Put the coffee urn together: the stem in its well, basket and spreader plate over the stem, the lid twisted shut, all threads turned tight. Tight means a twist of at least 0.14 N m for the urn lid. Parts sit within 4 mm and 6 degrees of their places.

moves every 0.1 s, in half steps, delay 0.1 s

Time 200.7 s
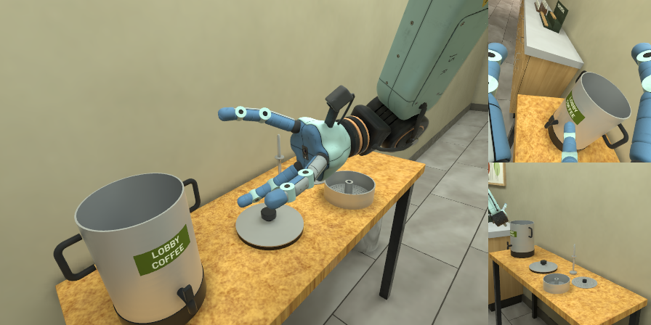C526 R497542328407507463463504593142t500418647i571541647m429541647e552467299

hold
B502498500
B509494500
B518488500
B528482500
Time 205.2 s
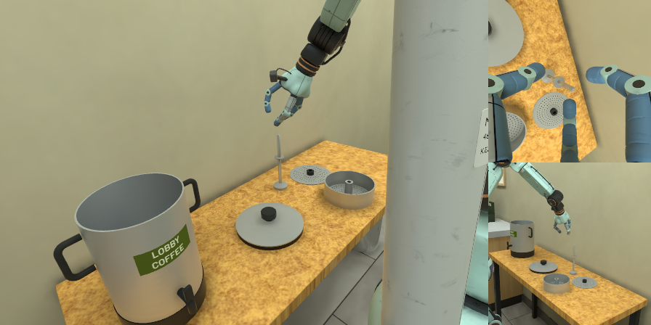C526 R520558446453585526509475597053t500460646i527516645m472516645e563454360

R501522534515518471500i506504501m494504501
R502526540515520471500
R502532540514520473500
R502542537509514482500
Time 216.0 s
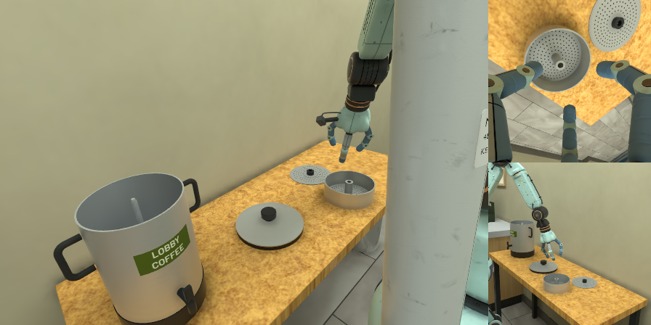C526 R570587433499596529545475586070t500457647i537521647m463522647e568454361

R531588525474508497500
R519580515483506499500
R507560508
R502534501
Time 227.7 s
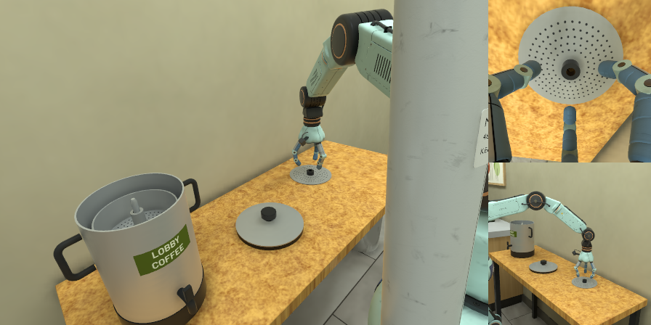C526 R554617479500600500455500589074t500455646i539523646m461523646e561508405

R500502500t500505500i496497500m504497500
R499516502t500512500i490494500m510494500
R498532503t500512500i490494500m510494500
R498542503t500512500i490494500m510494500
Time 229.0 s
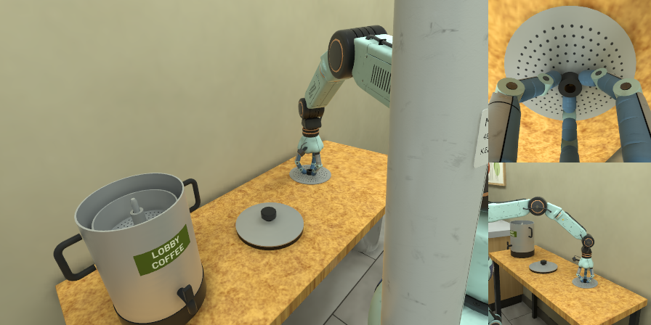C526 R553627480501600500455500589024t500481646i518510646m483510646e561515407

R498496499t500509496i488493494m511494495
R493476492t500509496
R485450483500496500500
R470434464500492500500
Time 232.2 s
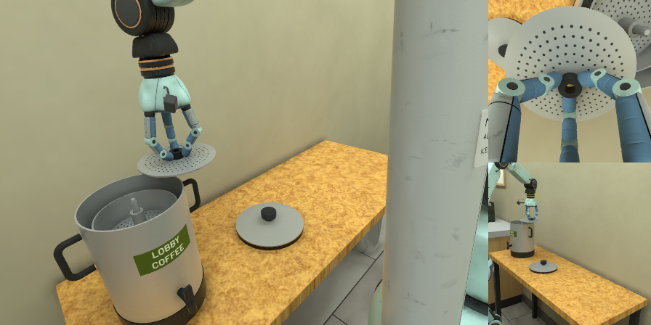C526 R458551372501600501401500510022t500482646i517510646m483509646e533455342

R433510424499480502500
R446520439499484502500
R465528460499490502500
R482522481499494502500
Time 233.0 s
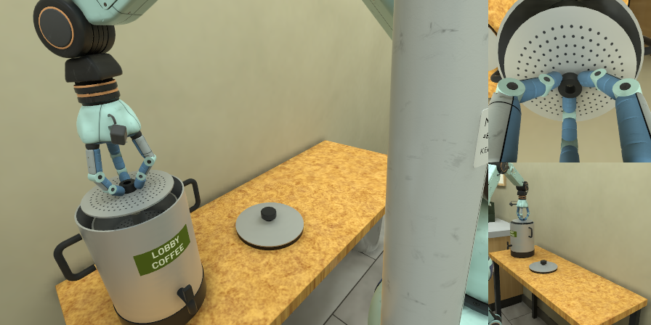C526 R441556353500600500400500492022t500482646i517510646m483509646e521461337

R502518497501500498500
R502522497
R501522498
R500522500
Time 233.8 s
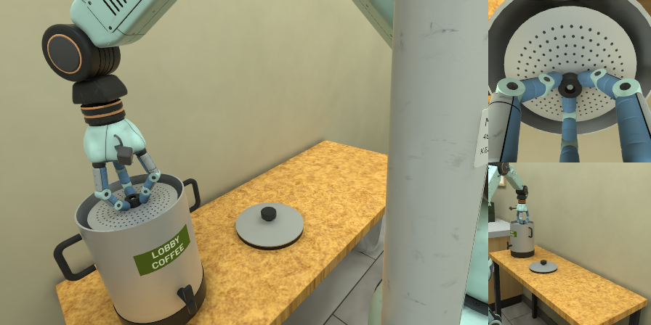C526 R442565353500600501400501492022t500482646i517510646m483509646e518463338

Ri486490492
hold
hold
R498500499500498500500t500506497i493495496m507496497
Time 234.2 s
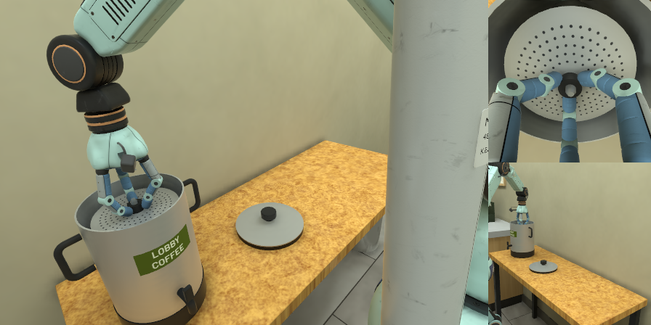C526 R442567353500600501400501492022t500482646i517509646m483509646e518464338

R498496499500496500500t500501500i499500500m500499500
R500474500t500498500i502501500m498501500
R503452502t500496500i503502500m496502500
R522438515502498504500t500489500i509505500m491505500
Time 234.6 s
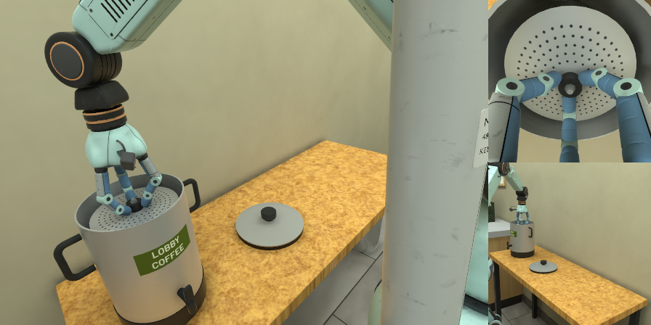C526 R442565353500600501400500490025t500480646i518510646m482510646e518463338

R541434529504498511500t500477500i520512500m480512500
R561452545508498519500t500471500i525515500m475514500
R575474559511498524500t500478500m481511500
R583490563513500526500i511506500
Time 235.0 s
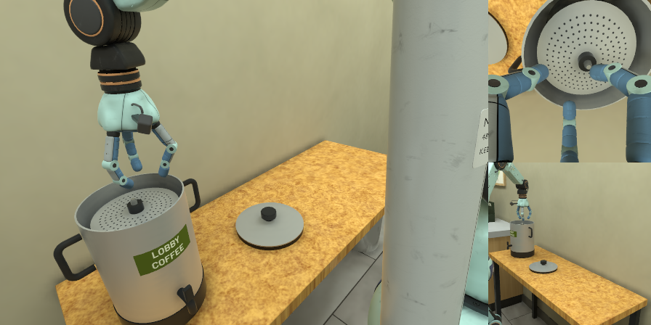C526 R449552359492600504401492489064t500459647i535520647m466520646e532454337

R584498564516500525500m496503500
R583508563518502522500
R580516563520502520500
R575528559520502516500
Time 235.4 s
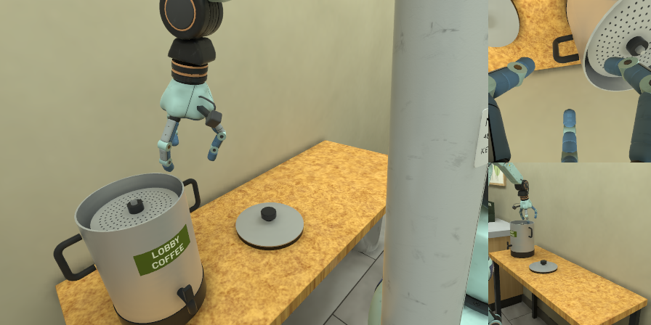C526 R467551373473595515404475487088t500448646i545526647m455526646e553446335

R574538558521504512500
R568548556514502501500
R563560552506502492500
R556570552496500482500
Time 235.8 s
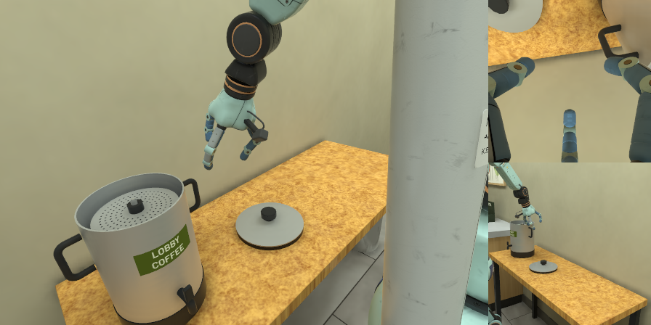C526 R483559386465590528407468484088t500448646i545526647m455526646e560445334

R548574548490498474500
R545580546484496472500
R541584542483494474500
R540586539481492475500
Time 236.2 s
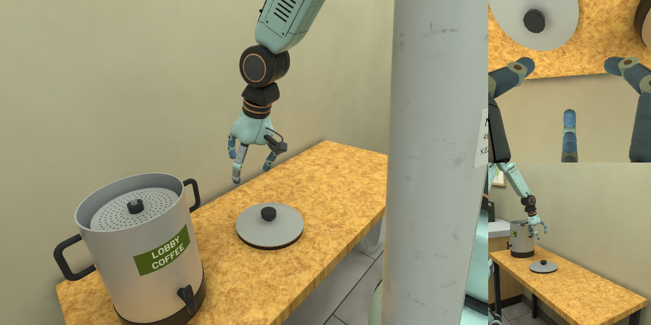C526 R495576397479596521403483484088t500448646i545526647m455526646e551450345

R537586537480494477500
R534588534480496480500
R529588531482498484500
R520576520490500490500
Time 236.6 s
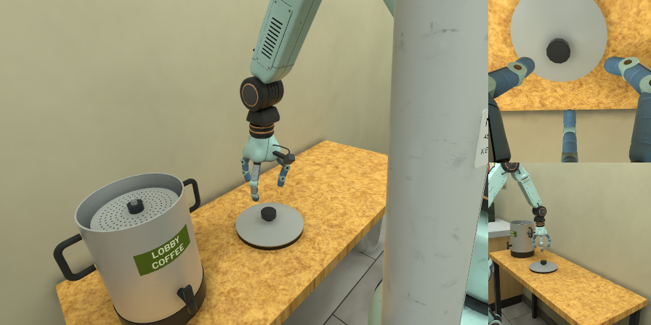C526 R504595404496600505402497481088t500448646i545526647m455526646e540461363

R511558509
R504532501
R502510501500502500500
R500500500
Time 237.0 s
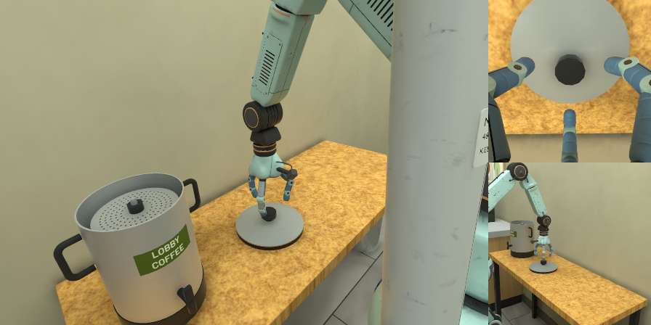C526 R507608407500600500402500481088t500448646i545526647m455526646e535470372

R500498500500500500500
R500502500t500506500i495497500m505497500
R500518500t500512500i490494500m510494500
R497536500t500512500i490494500m510494500
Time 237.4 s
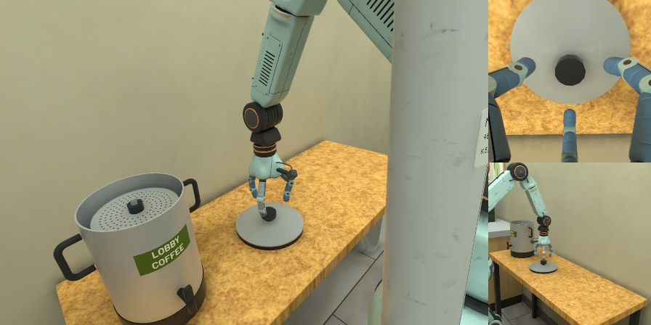C526 R507609407500600500402500481083t500450647i543525647m457525646e535470372

R496544502t500512500i489494500m510494500
R499540502t500512500i489494500m510494500
R500526500502500501500t500512500i489494500m510494500
R500512500t500511500i489494500m510494500
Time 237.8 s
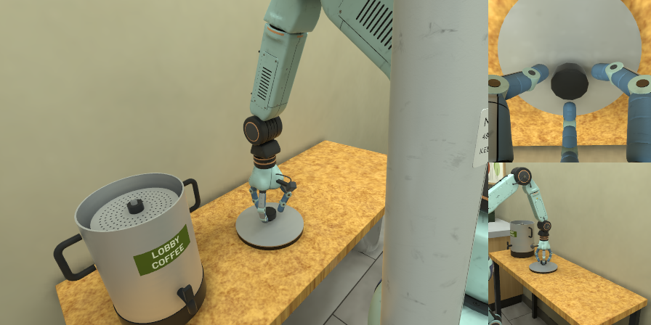C526 R507617407500600500402500481053t500466647i530517647m469518647e532476376

Rt500503499i496498499m504498499
Rt500511496i486492494m513492495
Rt500520491i475485486m524486487
Rt500525488i470482481m529483482
hold
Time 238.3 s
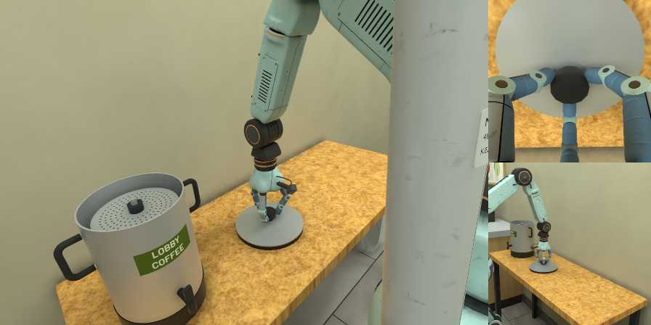C526 R506618407500600501402500481039t500473646i524514646m476514646e531477377

Rm529484483
R500494500
R500470500
R500442500
R500416497500498500500
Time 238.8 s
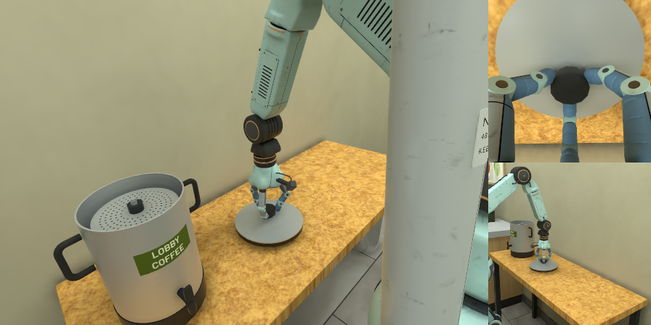C526 R506614407500600501402500481038t500473645i524514646m477514645e532475375

R498398496500496500500
R497392495500494500500
R492394494498494499500
R489392491498492499500
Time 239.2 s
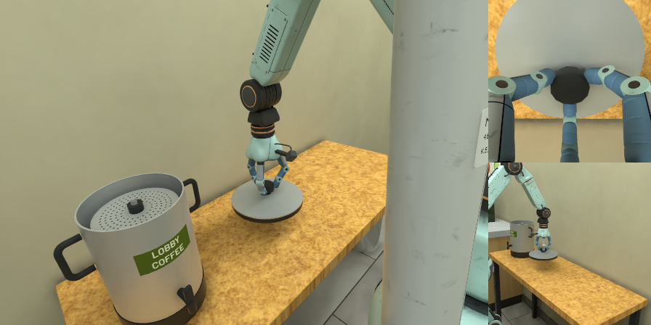C526 R506592406500600501402500478038t500473645i524514646m477514645e540463365

R486394489500490500500
R483396486500490500500
R476398481498488499500
R468404472498484499500
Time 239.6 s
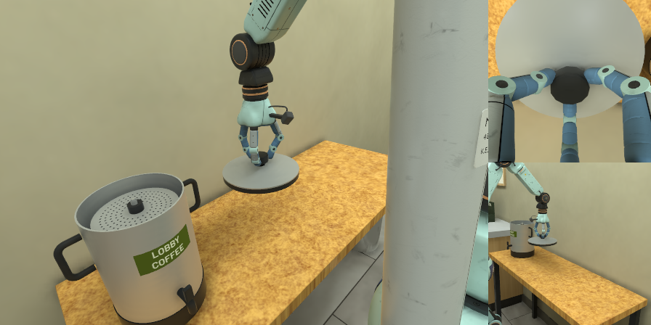C526 R502569404500600501404500471038t500473645i524514646m477514645e548453353

R459410465500482500500
R446422455500478500500
R437436448497474500500
R429454441497472500500
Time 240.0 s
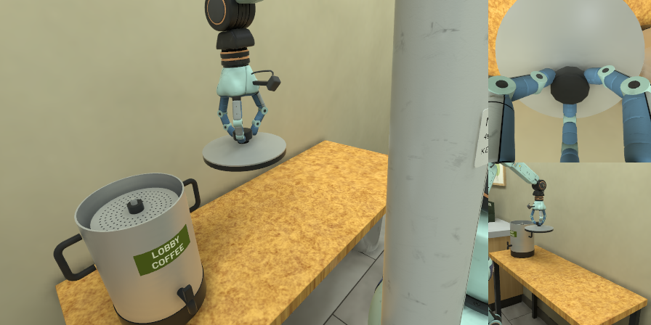C526 R492550395500600501410501457038t500473645i524514646m477514645e551449344

R423466437500470500500
R421478432500470500500i471482482m528483483
R421486432499470502500
R418492433499470502500
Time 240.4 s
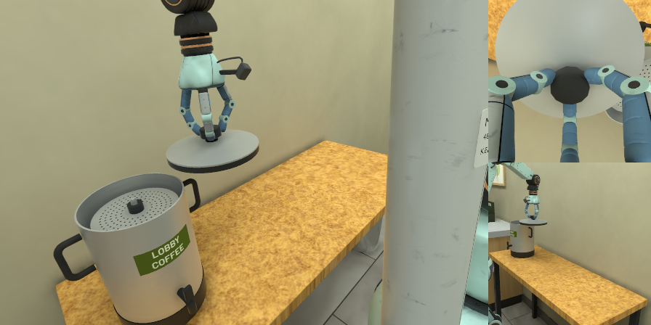C526 R475544381501600501422501438038t500473645i523514646m477514645e547449341

R418496433499472502500
R419500431497474500500
R419502431498474499500
R420506434500476500500
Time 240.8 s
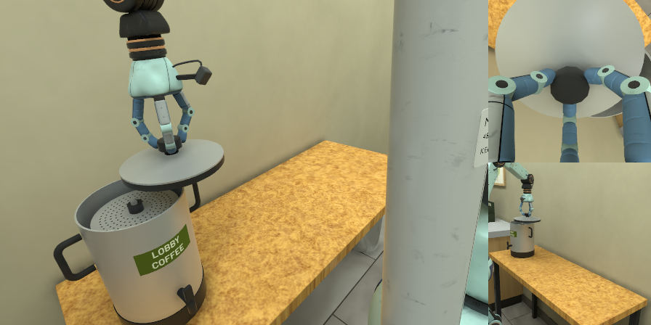C526 R457543366501600500437501423038t500473645i523514646m477514645e537453339

R423510437499478502500
R442520451499484502500
R464528469499490502500
R483520486
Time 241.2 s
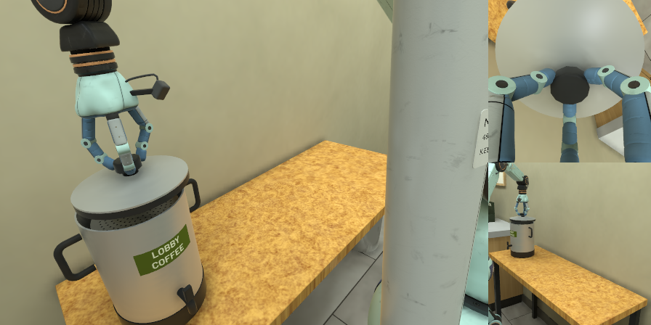C526 R443547354501600500448501414038t500473645i523514646m477514645e525458337

hold
hold
hold
R503506500
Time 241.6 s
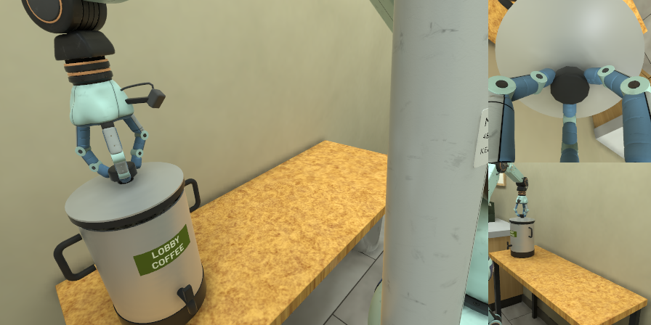C526 R441549353501600500449500414038t500473645i523514646m477514645e523460336

R504516498502500501500
R503518500
R502514501
R502510501
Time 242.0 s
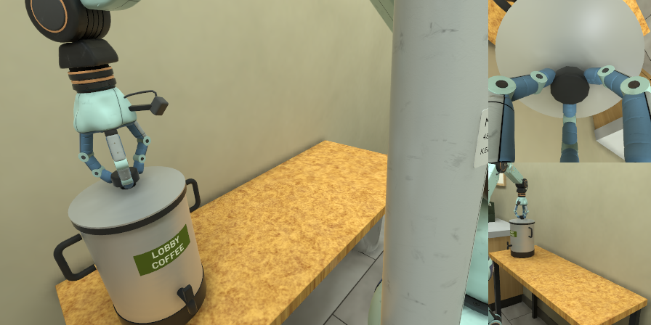C526 R442552353500600501449501414038t500473645i523514646m477514645e523460336

hold
hold
R500498500500530500500
R500500500500564500500
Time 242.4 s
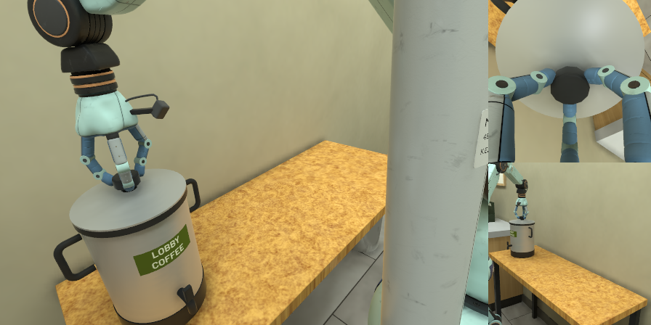C526 R442553353500600501447501415038t500474645i524513646m477514645e522460336

R500500500500588500500
R500500500500602500500
R500500500500606500500
R500500500499608502500
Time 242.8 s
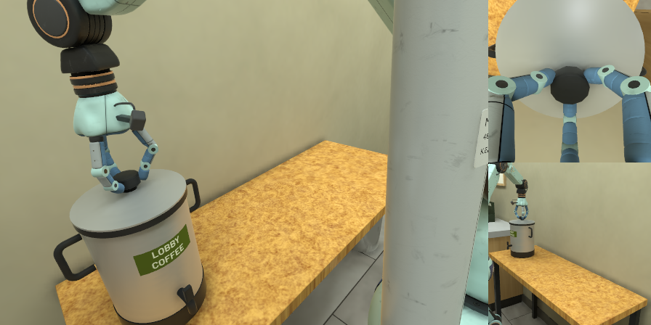C526 R442553353500600501405500468038t500473645i524513646m477514645e522460336

R500500500499610502500
R500500500500608500500
R500500500500608500500
R500500500500606500500m528482483
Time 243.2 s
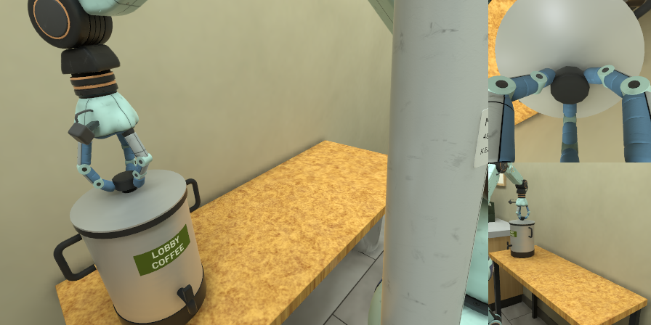C526 R442553353500600501412500548038t500473645i524513646m477514645e522460336

R500500500499606502500
R500500500499608502500
R500500500500602500500
R499500502500594500500
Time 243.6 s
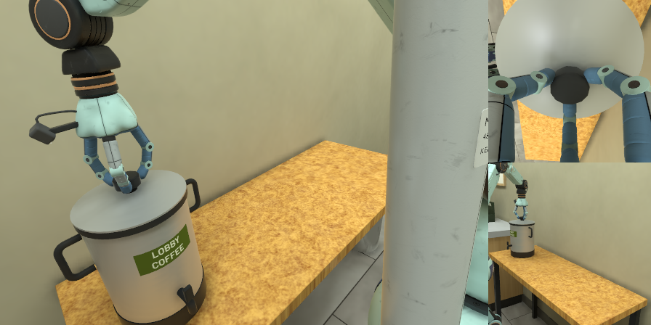C526 R442553353500600500474500597038t500473645i524513646m477513645e522460336

R499500502500582500500
R500500500500570500500
R500500500500556500500
R500498500500550503500
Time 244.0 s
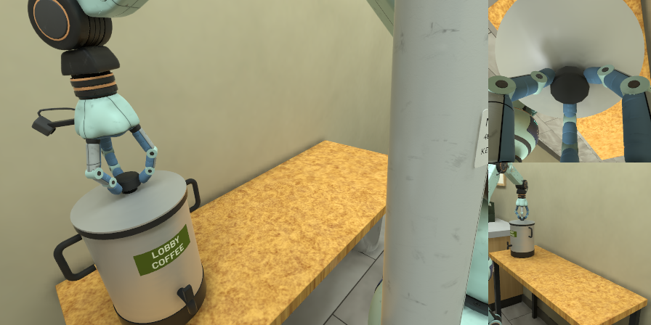C526 R442554353500600500531499595038t500473645i524513646m477514645e522460337

R499498502502544501500m526481483
R499498502500538500500
R499498502500528500500i469485481m525480483
R499498502500518500500
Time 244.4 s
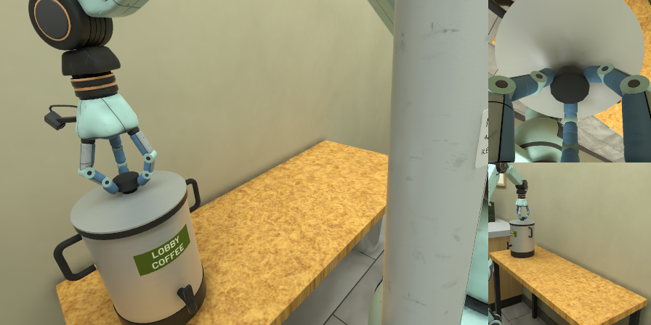C526 R442554353500600500558500581038t500473645i525511646m478514645e522460337

R500498500500492500500i468486481
hold
Ri468487481m524479483
R500498500500502500500
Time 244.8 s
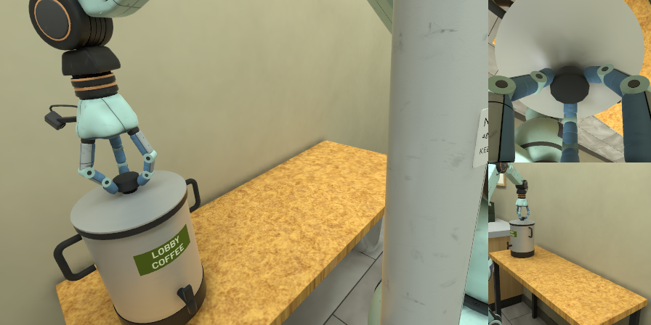C526 R442554353500600500557500582038t500473645i525512646m478514645e522460337

hold
R500500500500500500500t500514495i481492492m515488493
R500500500500498500500t500501500i498499500m502499500
R500490500500496500500t500498500i502501500m499501500
R500472500t500496500i503502500m497502500
R507454498502500504500t500491500i508505500m492504500
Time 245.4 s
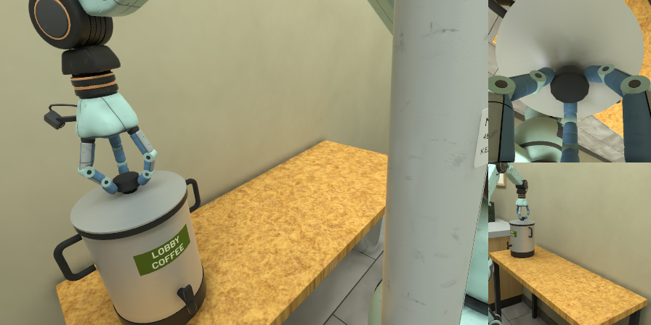C526 R442553353500600500555500584041t500471646i526513646m476515646e522460336

R519442495504500511500t500479500i518511500m480511500
R532444492505500519500i515510500m482509500
R544458489506500525500t500488500i511508500m488506500
R548476487506500528500
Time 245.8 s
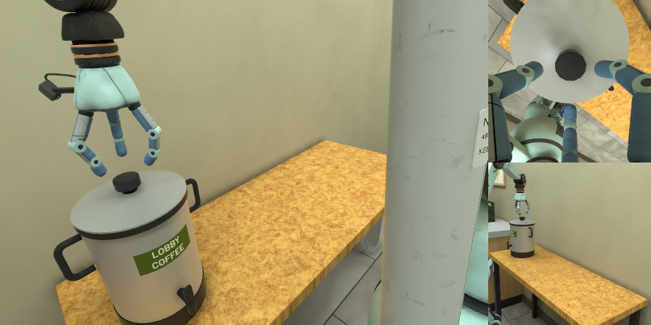C526 R445542352491600503555502584075t500454646i539521646m461523646e533453334

R548484487508500529500
R548486487509500530500
R548488487508500529500
R543490488506500525500
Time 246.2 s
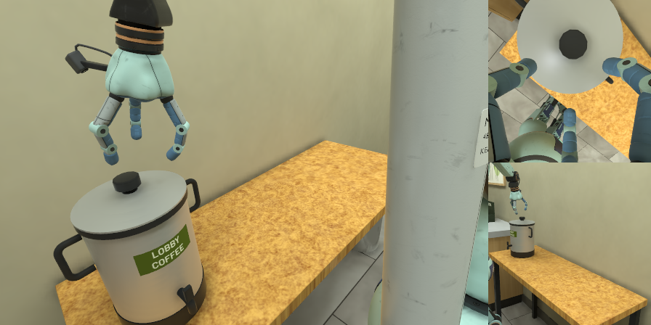C526 R455537349469595509553509584084t500450646i544525646m457525646e554445330

R533492490505500519500
R521494493503500512500
R510498497501500506500
hold
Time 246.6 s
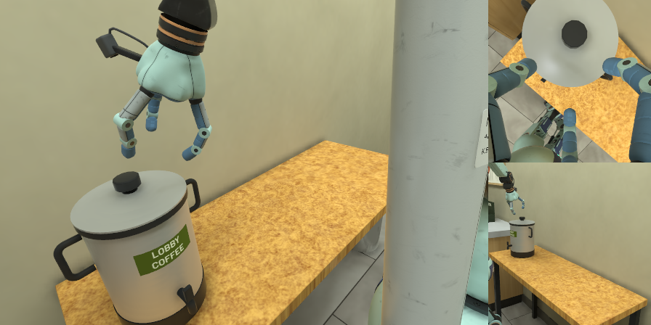C526 R462535347455589512551514585084t500450646i544525646m457525646e569443327

hold
hold
hold
hold
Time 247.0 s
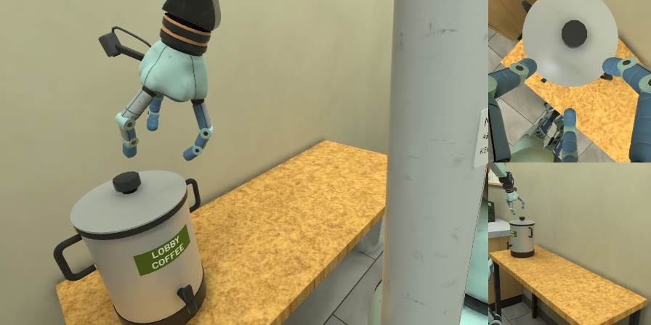C526 R462535347455588512551514585084t500450646i544525646m457525646e569443327

hold
hold
hold
hold
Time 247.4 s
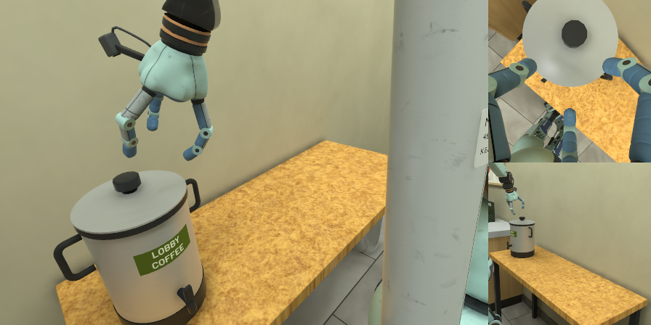C526 R462535347455588512551514585084t500450646i544525646m457525646e569443327

hold
hold
hold
hold
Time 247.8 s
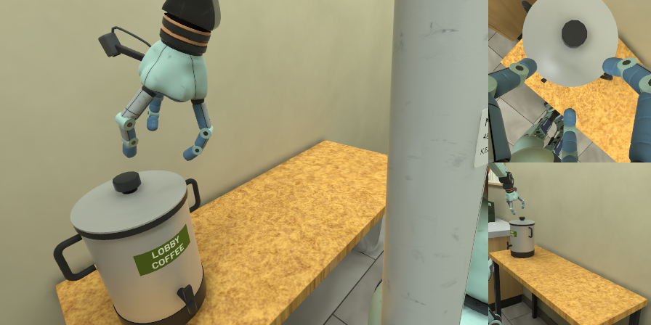C526 R462535347455588512551514585084t500450646i544525646m457525646e569443327

done
